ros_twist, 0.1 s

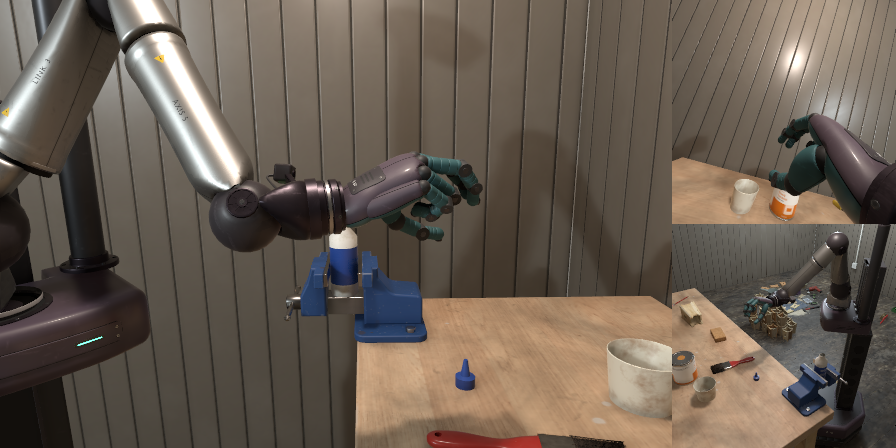R 470 418 277, 31 79 -53, 52 33 79, 43, tips 15 18 124, 24 76 125, 6 76 125, -10 40 66, -21 39 59. Camera 798 -53 393, -73 65 -22, 67 74 -3

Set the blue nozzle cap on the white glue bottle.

twist: {linear: {x: -0.031, y: 0.086, z: -0.154}, angular: {x: -0.83, y: -0.13, z: 0.07}}
gripper: {position: 0.044}
thumb: {thumb_x: 0.000, thumb_y: 0.000, thumb_z: 0.000}
index: {index_x: 0.000, index_y: 0.000, index_z: 0.000}
middle: {middle_x: 0.000, middle_y: 0.000, middle_z: 0.000}
ring: {ring_x: 0.000, ring_y: 0.000, ring_z: 0.000}
little: {little_x: 0.000, little_y: 0.000, little_z: 0.000}
